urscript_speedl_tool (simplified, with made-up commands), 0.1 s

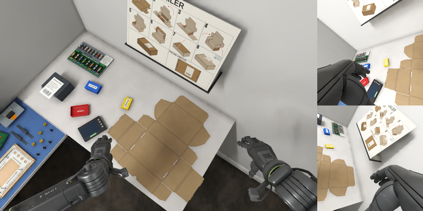R 266 648 85, 0 100 0, -16 0 99, 81, tips 13 -10 103, 18 89 104, 3 90 105, -11 90 102, -24 88 86. L -176 768 120, 0 100 0, 16 0 -99, 81, tips 13 10 103, 18 -89 104, 3 -90 105, -11 -90 102, -24 -88 86. Base. Camera 1112, 0 93 37, 100 0 0

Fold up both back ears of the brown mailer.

right: speedl(in_tool([0.000, 0.000, 0.000, 0.00, 0.00, 0.00]), a=5)
right: rq_move(0)
right: set_thumb([0.000, 0.000, 0.000])
right: set_index([0.000, 0.000, 0.000])
right: set_middle([0.000, 0.000, 0.000])
right: set_ring([0.000, 0.000, 0.000])
right: set_little([0.000, 0.000, 0.000])
left: speedl(in_tool([0.000, 0.000, 0.000, 0.00, 0.00, 0.00]), a=5)
left: rq_move(0)
left: set_thumb([0.000, 0.000, 0.000])
left: set_index([0.000, 0.000, 0.000])
left: set_middle([0.000, 0.000, 0.000])
left: set_ring([0.000, 0.000, 0.000])
left: set_little([0.000, 0.000, 0.000])
set_base([0.130, 0.281, -0.63])
